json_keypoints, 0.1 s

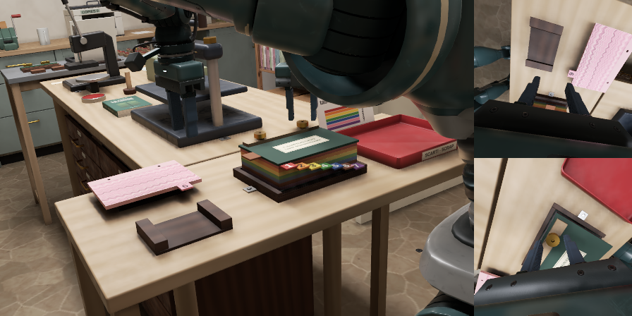R 497 -175 117, 1 -1 -100, -83 -55 0, 42. L 466 171 181, 0 0 -100, 99 -14 0, 50. Base. Camera -252 615 423, 74 -58 -35, -64 -77 -8
{"right": {"points": [496.8, -173.9, 237.0, 523.2, -157.8, 117.1, 471.7, -191.9, 117.1]}, "left": {"points": [465.6, 170.7, 301.1, 500.4, 166.1, 181.1, 430.8, 176.2, 181.2]}, "base": [0.0, 0.0, 0.000]}

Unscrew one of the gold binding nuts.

{"right": {"points": [496.0, -175.0, 225.0, 523.1, -158.4, 105.2, 471.6, -192.5, 104.8]}, "left": {"points": [465.5, 170.7, 301.1, 500.2, 166.1, 181.1, 430.7, 176.2, 181.1]}, "base": [-0.1, 0.2, 0.000]}
